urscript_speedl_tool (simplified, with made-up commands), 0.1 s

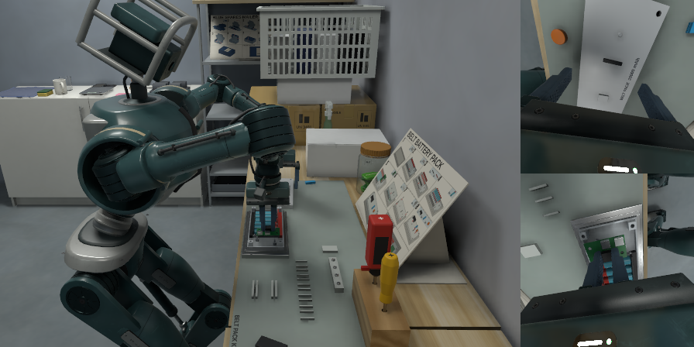R 14 569 1007, 0 100 -1, -100 0 1, 15. L 55 596 1341, 0 100 0, 100 0 -8, 110. Base. Camera 643, 0 38 92, 100 1 0

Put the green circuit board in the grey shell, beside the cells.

right: speedl(in_tool([-0.008, 0.005, 0.018, 0.00, 0.00, 0.00]), a=5)
right: rq_move(233)
left: speedl(in_tool([0.000, 0.000, 0.000, 0.00, 0.00, 0.00]), a=5)
left: rq_move(0)
set_base([0.000, 0.000, 0.00])
